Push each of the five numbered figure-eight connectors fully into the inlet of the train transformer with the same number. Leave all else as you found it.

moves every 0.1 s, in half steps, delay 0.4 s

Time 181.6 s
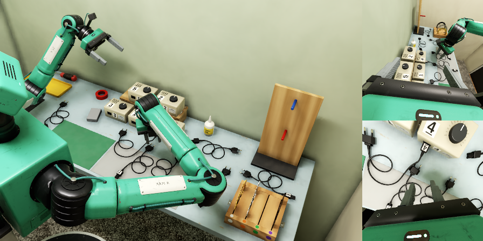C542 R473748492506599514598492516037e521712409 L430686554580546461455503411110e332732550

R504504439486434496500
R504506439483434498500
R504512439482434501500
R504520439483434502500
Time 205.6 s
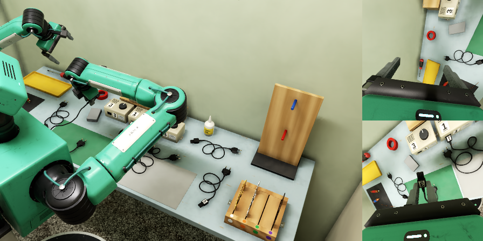C542 R407721518495594534575526439018e490670455 L375686563521584550460554426110e285687548

R513566536482490496500
R514556535484492495500
R515550533485492497500
R509536525490494498500
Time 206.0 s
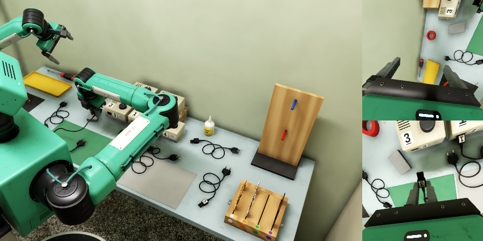C542 R408744526498599517585510449018e484683462 L375686563521584550460554426110e285687548

R506522515495498498500
hold
R502500499
R501498497500500500500
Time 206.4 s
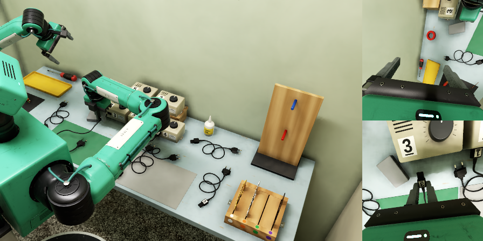C542 R411756533500600504589502454018e476690467 L375686563521584550460554426110e285687548

hold
hold
R501496502
R501496506499500503500
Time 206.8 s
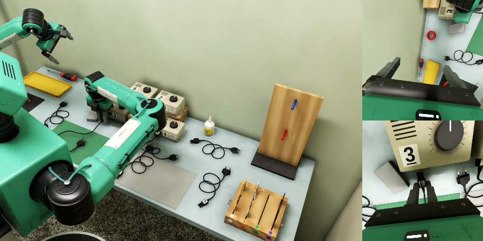C542 R412761536501600500589500455018e474692469 L375686563521584550460554426110e285687549

R503496510
R505498509
R505498509501502502500
R504498507
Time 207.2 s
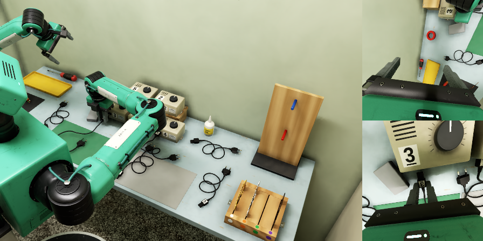C542 R412761537501600500589499455018e473693469 L375686563521584550460554426110e285687548

R506498508
R506498508
R506498508
R506498508
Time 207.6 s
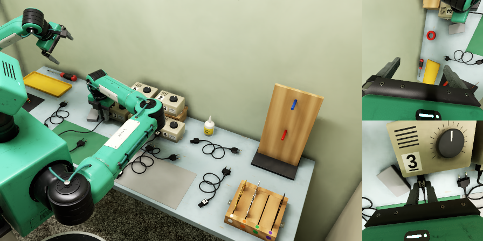C542 R413761539499600499589501455018e472693469 L375686563521584550460554426110e285687548

R508498511
R509498513
R508498511
R510498515
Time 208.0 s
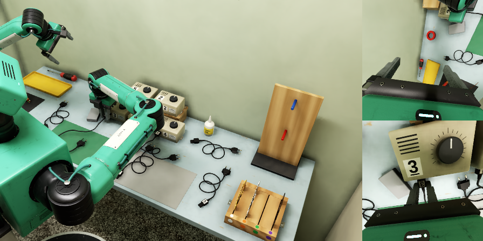C542 R414760541498600499589501455018e472693469 L375686563521584550460554426110e285687548

R512498518
R512498518
hold
R502498499502500499500
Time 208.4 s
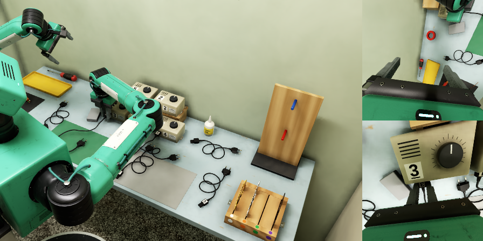C542 R414760542498600498589501455018e471694470 L375685563521584550460554426110e285687548

hold
hold
hold
hold
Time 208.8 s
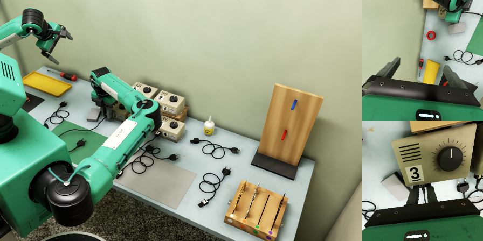C542 R415760543498600497589501455018e470694470 L375685563521584550460554426110e285687548

hold
R499498498504500500500
R499498494
hold
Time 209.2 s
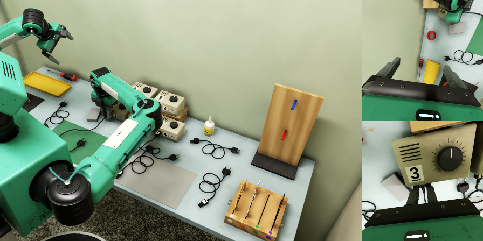C542 R415760543498600498589501455018e470694470 L375686563521584550460554426110e285687549

hold
hold
R499498494499500498519
hold
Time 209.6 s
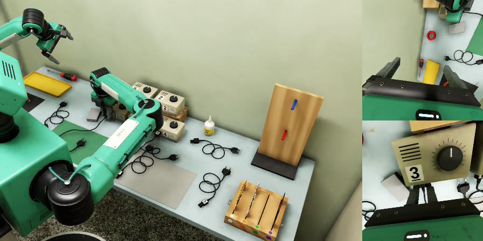C542 R415761543498600500589501455018e471694470 L375686563521584550460554426110e285687549

R497498495500500500500
hold
R501498497
hold
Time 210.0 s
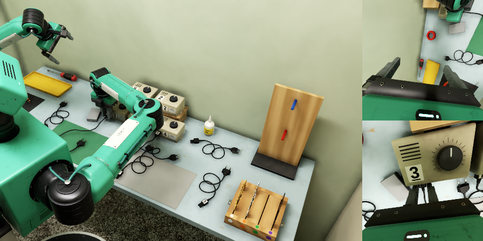C542 R415761543499600499589501455033e471693470 L375686563521584550460554426110e285687549

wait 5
R500498496
hold
hold
hold
R510484485504494500500
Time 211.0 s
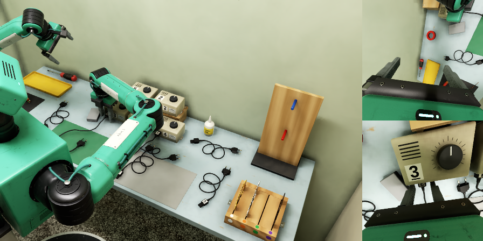C542 R415761543499600499589501455037e471693470 L375686563521584550460554426110e285687548

R520470469509488500500
R536454444513476500500
R550444421516464496500
R567450409516452491500
R580462407516442487500
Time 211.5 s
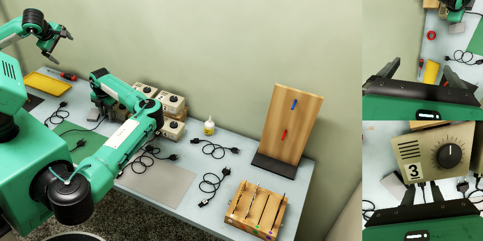C542 R415760542499600500590501456037e473693469 L375686563521584550460554426110e285687548

R589474407514438483500
R591480408512436480500
R593484411511436478500
R593488411507434476500
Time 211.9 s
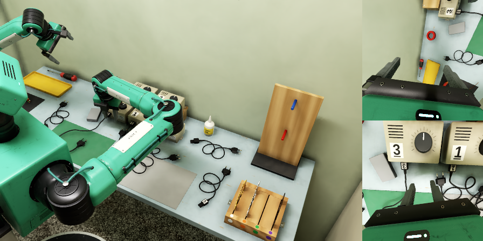C542 R425750527500599512598502480037e491685457 L375686563521584550460554426110e285687549

R595490410503434476500e564480382
R597492409500436475500e555480375
R598494411497436477500e547482368
R597498409492436477500
